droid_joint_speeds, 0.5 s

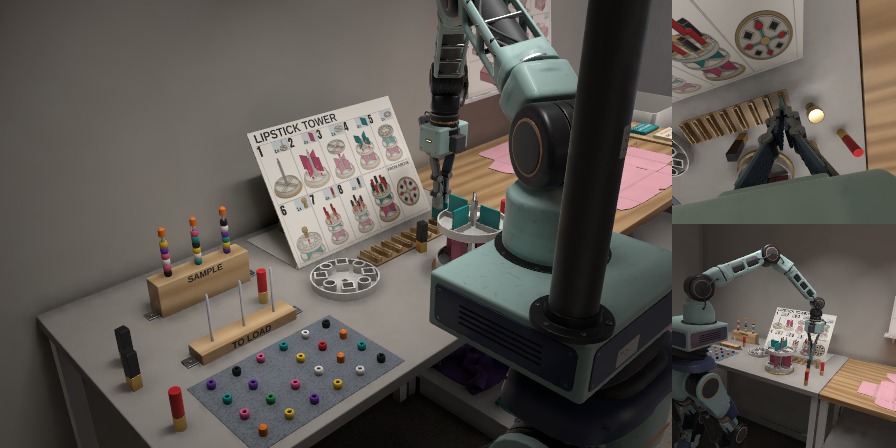R joints 27 58 -14 76 17 47 -45, 516 -348 812, 0 1 -100, -2 -100 -1, 3. Torso joints 370. Base. Camera -368 711 1408, 69 -58 -43, -65 -76 -3

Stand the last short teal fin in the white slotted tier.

[-0.15, -0.22, -0.23, 0.16, 0.13, 0.15, 0.53, 1.00, -0.001, 0.000, 0.000, 0.000]
